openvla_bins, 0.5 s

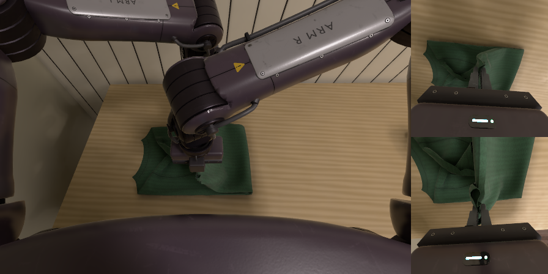R -18 81 468, 1 53 85, 100 -1 0, 6. L -17 -91 572, 0 53 85, 100 -1 1, 5. Base. Head 0 58. Camera 602, 0 -53 -85

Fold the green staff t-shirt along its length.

128 128 128 128 128 128 16 128 128 128 128 128 128 0 128 158 128 128 128
